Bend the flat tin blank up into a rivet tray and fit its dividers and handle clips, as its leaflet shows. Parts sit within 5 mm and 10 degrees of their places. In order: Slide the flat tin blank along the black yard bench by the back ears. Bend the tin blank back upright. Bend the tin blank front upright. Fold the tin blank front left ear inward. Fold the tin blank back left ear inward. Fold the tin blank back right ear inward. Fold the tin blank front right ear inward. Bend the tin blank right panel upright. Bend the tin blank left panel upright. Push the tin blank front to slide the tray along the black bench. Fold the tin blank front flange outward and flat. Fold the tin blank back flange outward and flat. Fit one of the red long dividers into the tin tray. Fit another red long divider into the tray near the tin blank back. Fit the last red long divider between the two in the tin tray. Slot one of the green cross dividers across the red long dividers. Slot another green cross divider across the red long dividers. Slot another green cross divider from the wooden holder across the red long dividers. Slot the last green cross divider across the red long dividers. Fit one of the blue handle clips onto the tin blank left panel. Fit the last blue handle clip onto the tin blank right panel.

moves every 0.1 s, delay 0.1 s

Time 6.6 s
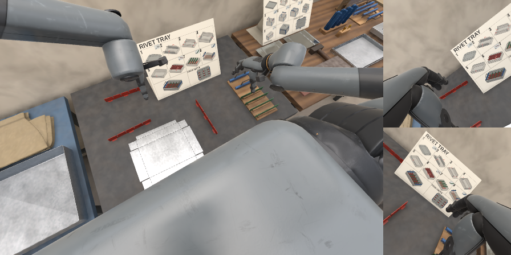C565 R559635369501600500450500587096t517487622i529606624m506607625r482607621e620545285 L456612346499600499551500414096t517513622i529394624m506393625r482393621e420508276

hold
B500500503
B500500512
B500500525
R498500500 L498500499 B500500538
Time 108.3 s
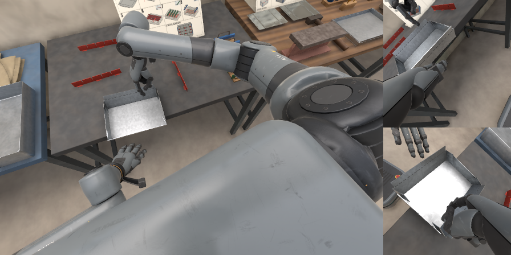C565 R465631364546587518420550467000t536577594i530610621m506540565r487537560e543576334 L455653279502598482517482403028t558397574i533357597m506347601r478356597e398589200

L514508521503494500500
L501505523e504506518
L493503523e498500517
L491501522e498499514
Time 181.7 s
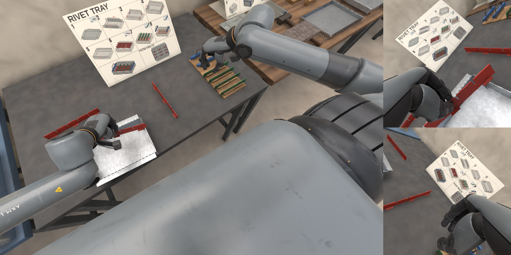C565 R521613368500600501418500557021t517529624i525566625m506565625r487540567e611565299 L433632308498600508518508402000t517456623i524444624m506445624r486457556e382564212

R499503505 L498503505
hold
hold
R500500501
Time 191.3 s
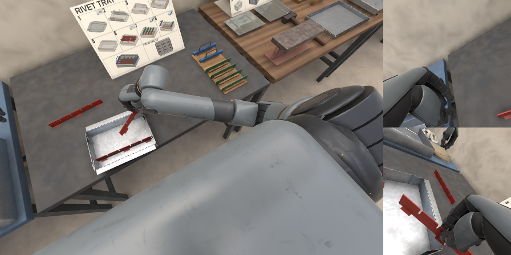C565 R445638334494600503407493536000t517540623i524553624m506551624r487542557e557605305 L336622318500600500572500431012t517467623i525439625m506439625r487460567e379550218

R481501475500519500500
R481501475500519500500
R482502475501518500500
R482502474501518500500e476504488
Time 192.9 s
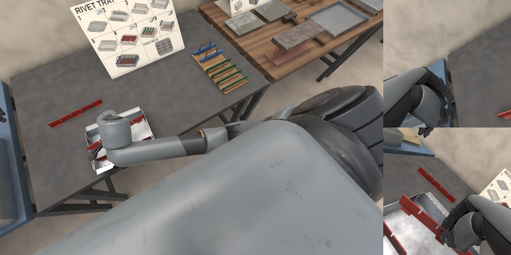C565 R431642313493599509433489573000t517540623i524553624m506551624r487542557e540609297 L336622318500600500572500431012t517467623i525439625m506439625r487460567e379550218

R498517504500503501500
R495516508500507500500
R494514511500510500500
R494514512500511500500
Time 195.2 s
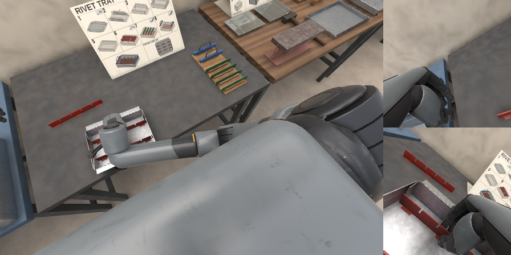C565 R428653319495599510449488585013t517532623i525561625m506561625r487541562e534610293 L336622319500600500572500431015t517469624i525437625m506437625r487460567e379551218

R502469503e499498507 L528507515501504501500i500498500
R503462509t500498500i500503500m500503500r500500502e500493519 L538509521502506502500
R507470525t500497500i500504500m500504500e505489528 L543511523502507502500
R512483542500499500500e512489527 L544512524501507501500
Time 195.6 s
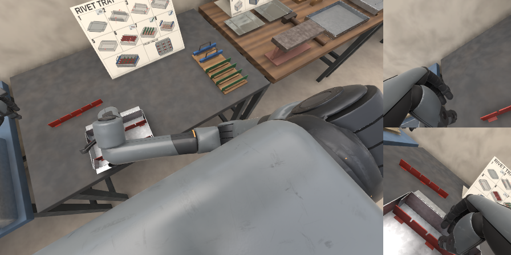C565 R429640322494599510449488585015t517531623i525563624m506562625r487540566e535607300 L349626326498600502567503426020t516472623i525435625m506435625r487460567e380555221

R516493551e516491522 L544512525501507501500
R517497552499499500500e516491519 L544512525502507501500
R519498551 L541516522502506501500
R522498550500499500500 L535520518501505501500
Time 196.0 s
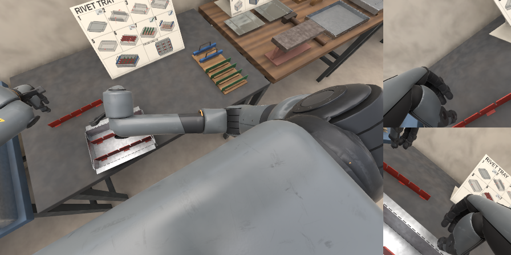C565 R436637343495599509448489585020t517529623i525565625m506565625r487540567e541603309 L368631337497600504559505419021t516472623i525435625m506435625r487460567e382562228

R525499549 L522521511501504501500
R527499548500499500500 L509518505
R530499545e522489515 L501511501
R533498543500499499500 L500504499
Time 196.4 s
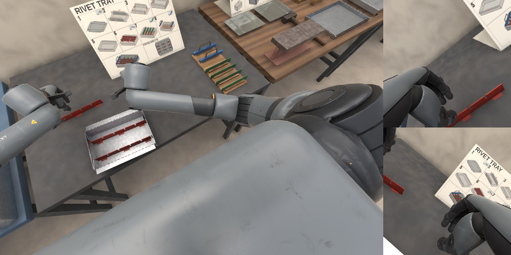C565 R447636365495599509447490584020t517529623i525565625m506565625r487540567e550599315 L376640341496600505555507417021t516472623i525435625m506435625r487460567e385567231

R536498541
R540498538500499500500
R543499533500499500500 L500499500
R546498529500499500500
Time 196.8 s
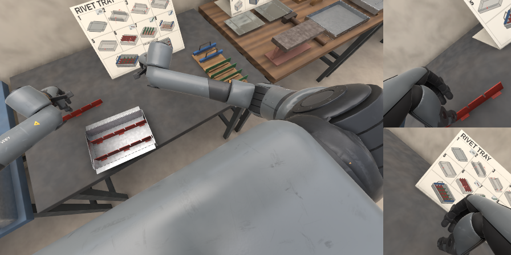C565 R466635384495600508445490583020t517529623i525565625m506565625r487540567e562594318 L376640341496600505555507417021t516472623i525435625m506435625r487460567e385567231

R549498524500499500500e536485501
R551498519500499500500
R552498514499499500500
R554499510499499499500
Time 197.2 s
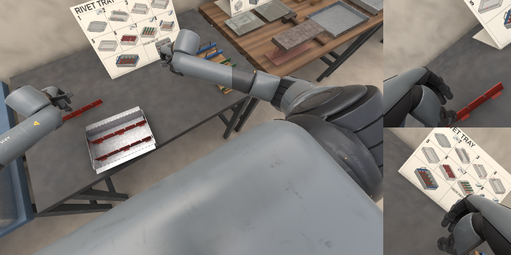C565 R485635392495600508444491582020t517529623i525565625m506565625r487540567e578588317 L376640341496600505555507417021t516472623i525435625m506435625r487460567e385567231

R554499506
R554499502500499500500
R554499498
R554499496499499499500
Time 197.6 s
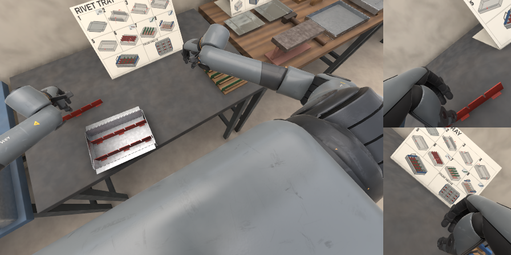C565 R512634394495600507442491581020t517529623i525565625m506565625r487540567e595579310 L376640341496600505555507417021t516472623i525435625m506435625r487460567e385567231

R555499493499499499500
R554499491e533462481
R554499488e530459480
R553499487499499500500e525459480
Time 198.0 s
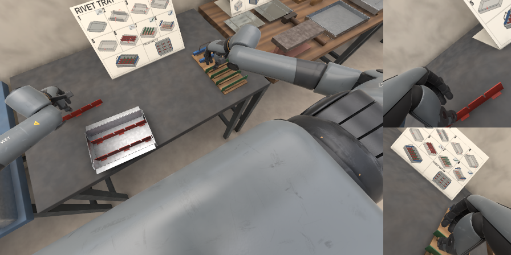C565 R532633390496600507441492581020t517529623i525565625m506565625r487540567e609564302 L376640341496600505555507417021t516472623i525435625m506435625r487460567e385567231

R552502485e520459481
R549505486
R534511490
R518515495
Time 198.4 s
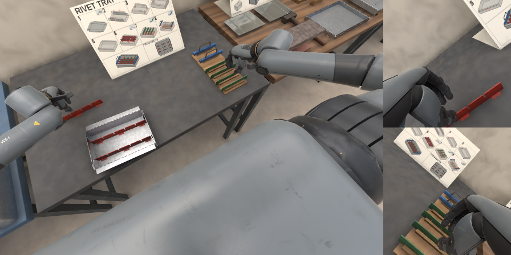C565 R554634384495600506441492580020t517529623i525565625m506565625r487540567e616550295 L376640341496600505555507417021t516472623i525435625m506435625r487460567e385567232

R507511498
hold
R500500500500499499500
hold
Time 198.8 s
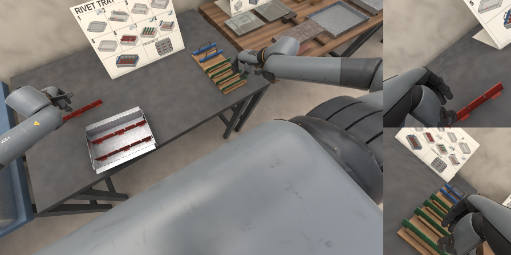C565 R556638383496600506440493580020t517529623i525565625m506565625r487540567e616550295 L376640341496600505555507417021t516472623i525435625m506435625r487460567e385567231

hold
R505508501500502500500 L500508501500501500500
R508515503500503500500 L499516501
R507521503 L500521501500501500500
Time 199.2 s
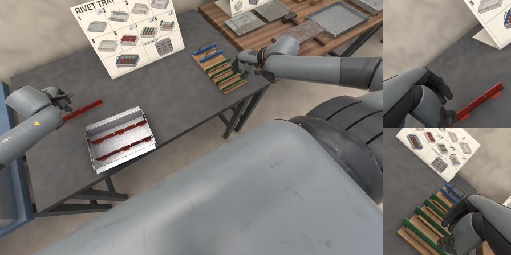C565 R558640384496600506441493581020t517529623i525565625m506565625r487540567e616553294 L376642341496600505555507417021t516472623i525435625m506435625r487460567e386569232

R504524503500502500500t500503500i500498500m500497500 L500523501t500498500i500503500m500503500e505508505
R501523501t500505500i500496500m500495500 L499521500t500495500i500505500m500506500
R500517500t500505500i500495500m500495500 L500515500
R500509499t500504500i500495500m500495500 L500509499t500496500i500505500m500506500
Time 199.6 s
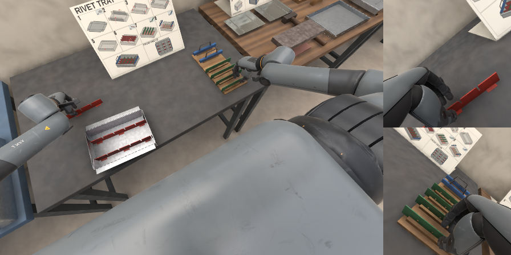C565 R559650385496600506443493582013t517532623i525562625m506561625r487540567e614562294 L375651341496600505554507416014t516469623i525438625m506439625r487460567e388572234

Rt500504500i500495500m500495500 Lt500496500i500505500m500506500
Rt500504500i500495500m500495500 Li500505500m500506500
Rt500504500i500495500m500494500 Lt500496500i499505500m500506499
Rt500504500i500495500m500495500 Lt500496500i499505500
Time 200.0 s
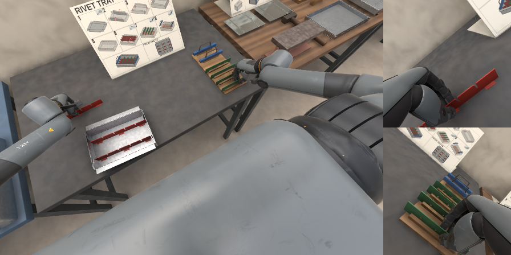C565 R559651385496600506443493582002t517537623i524556625m506555625r487540567e614562294 L376652341496600506554507416003t517464623i524444625m506446625r487460567e388573234

Ri500496500 Lt500496500i500504500
Rt502514495i500494497m500494496r500500499 Lt501493498i500504498m500504498
Rt504528487i499487494m500488492r500500497 Lt503479491i499510495m500511494r500500497
Rt506537478i499482490m500483488 L500499500t505467482i499517491m500517490
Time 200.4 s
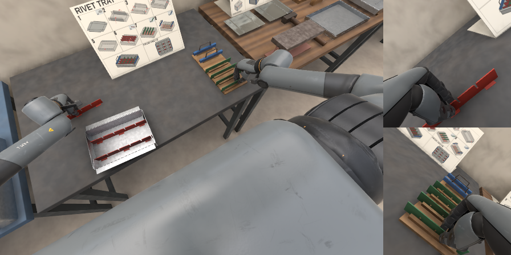C565 R559651385496600506443493582000t517539623i524554625m506552625r487540566e614562294 L376652341496600506554507416000t517462624i524447625m506448624r487460567e388573234

Rt506535480r500500497 L500491500t505465480i499518490m500517489r500500497
Ri498480491m500481489r500500497 L500481500i498520490m500518489r500500497
Rr500500497 L502468499500502500500t506467482r500500497
Rr500500497 L506460496500504500500r500500497
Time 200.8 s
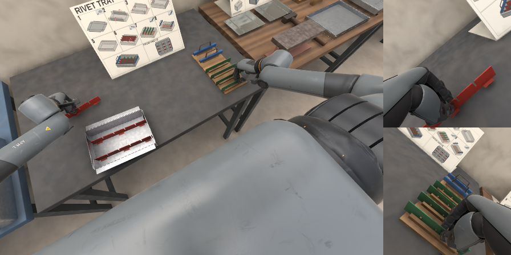C565 R559651384496600506443493582000t516541623i524553625m506552624r487540562e614562294 L376647341496600506554507416000t516460622i524447624m506449624r487460562e386569232

L520468488500505500500r500500497
Ri498481490r500501497 L535482480500505500500e492488481
L545494475500507499500r500499497
L548500474500509499500
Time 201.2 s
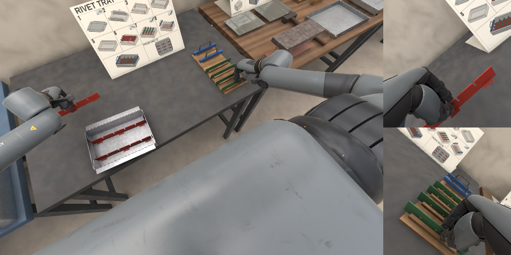C565 R559651385496600506443493582000t516541623i524553625m506552625r487541558e614562294 L386635335496600507547508412000t517460622i524447624m506449624r487459559e382564224

Rr500501499 L549504473500510500500
L548504473500510500500r500499499
L548504473499510499500e500502488
L548503474499509499500e500502490
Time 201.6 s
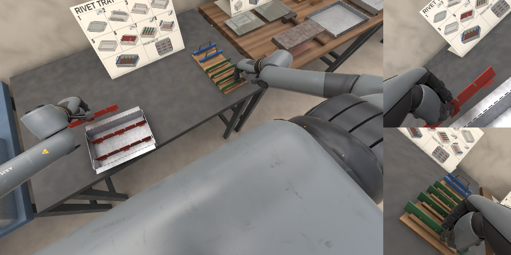C565 R559651385496600506443493582000t516541623i524553624m506552625r487542557e614562294 L408636324497600507534508406000t517460622i524447624m506449624r487458557e382565217

L547502474500509500500e502506491
L546503475500509500500e503508492
L536502480500507499500
L524501487500505499500
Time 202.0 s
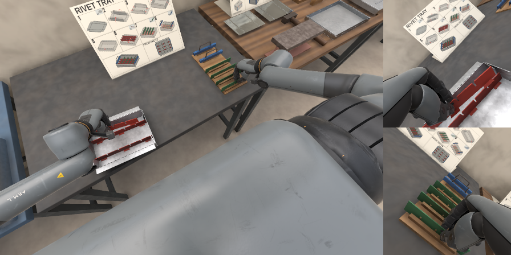C565 R559651385496600506443493582000t516541623i524553624m506552625r487542557e614563294 L428638313498600507521508403000t517460622i524447624m506449624r486458556e383569214

L511501494
L503501498
hold
L500500500
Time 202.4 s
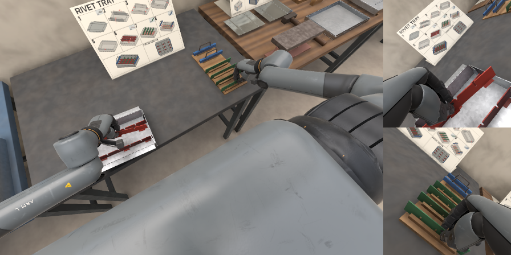C565 R559651385496600506443493582000t516541623i524553624m506552625r487542557e614563294 L432638310499600507518508402000t517460622i524447624m506449624r486458556e384569213

L500500500500501500500
L500502500501503500500
L499504498502504499500
L499508498502504499500
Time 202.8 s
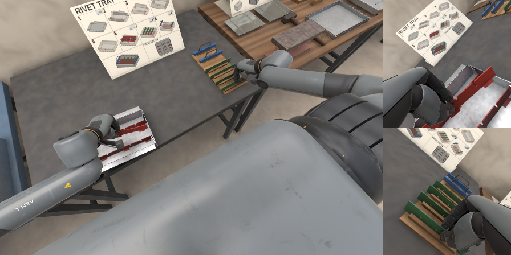C565 R559651385496600506443493582000t516541623i524553624m506552625r487542557e614563294 L432639310499600508515508402000t517460622i524447624m506449624r486458556e384569212

L499512499501503499500
L500515500501499500500
L500516500501495500500
L500517500500490500500
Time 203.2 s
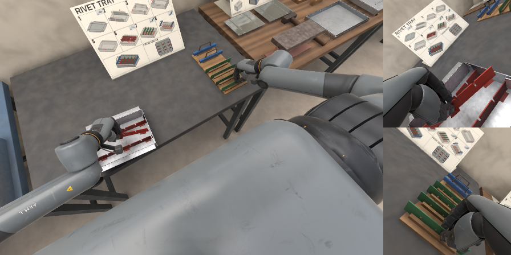C565 R559651385496600506443493582000t516541623i524553624m506552625r487542557e614563294 L432644310500599510514510402000t517460622i524447624m506449624r486458556e385573211

L500517500500487500500
L500514500500488500500e508516504
L500510500500492500500
L500508500
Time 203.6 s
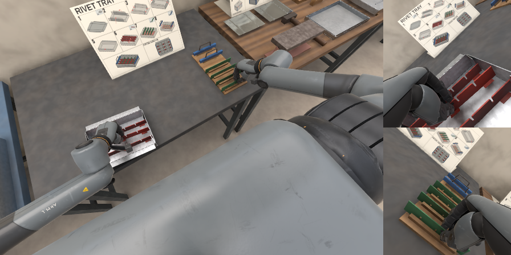C565 R559651385496600506443493582000t516541623i524553624m506552625r487542557e614562294 L432650310499599510531510405000t517460622i524447624m506449624r486458556e389580212

L500507499
L500504499
hold
hold
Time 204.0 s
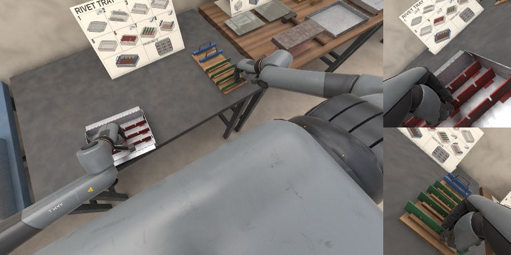C565 R559651385496600506443493582000t516541623i524553624m506552625r487542557e614562294 L432652310499599510532510406000t517460622i524447624m506449624r486458556e389581212

R500492500 Lt502482493i499510496m500510495
R500481500 L500500500t500499500i500501500m500501500
R500469500500496500500 Lt500501500i500499500m500499500
R495463498500492500500 L499500500t500501500i500499500m500498500
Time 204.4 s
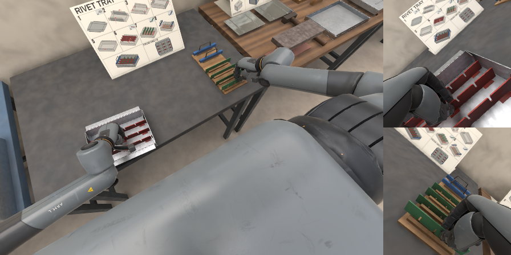C565 R559646384496600506443493582000t516541623i524553624m506552624r487542557e615554295 L432652310498599510532510406000t516462623i524446625m506448625r486458556e389581212

R478468494500489500500 Lt500501499i500498499m500498499
R462479490499487500500 Lt500502499i500497499m500498499
R454491487499487500500 Lt500506500i501493500m500493500r500501504
R451498485500487500500 L500498500i501494501r500501505
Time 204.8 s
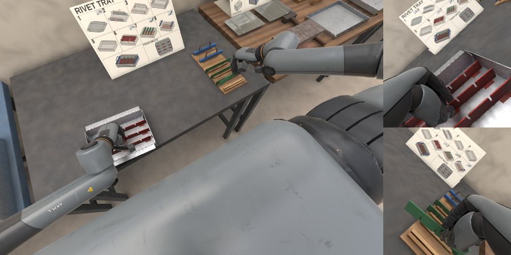C565 R548634382496600505429493571000t516541623i524553624m506552624r487542557e613543301 L432652310499600510532510406003t516464622i524443624m506445624r486458557e390581212

R450502483500485500500 L501490500t500503501i500497501m500495501r500501505
R450502482500483501500 L500481500500499500500r500501506
R450501480500482501500 L497469500500498500500r500501505
R450502479500482500500 L492461500499497500500e489479500
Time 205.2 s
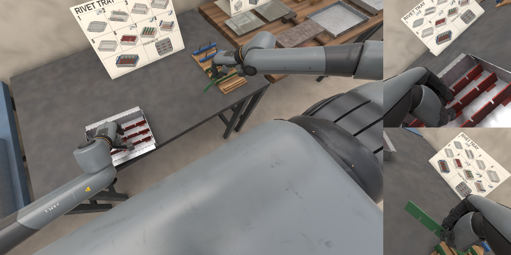C565 R526635374494600504415493553000t516541623i524553624m506552624r487542557e609552307 L431647310499600510533510406012t516468623i525439625m506439625r487460564e388578212

R451502478500482500500 L475467499499496500500e487472494
R453502477500482501500 L458478498499495500500r500500501e488470487
R454501475500482501500 L449486498498494499500e490471484
R453501474500483500500 L446490497498493499500e492471485
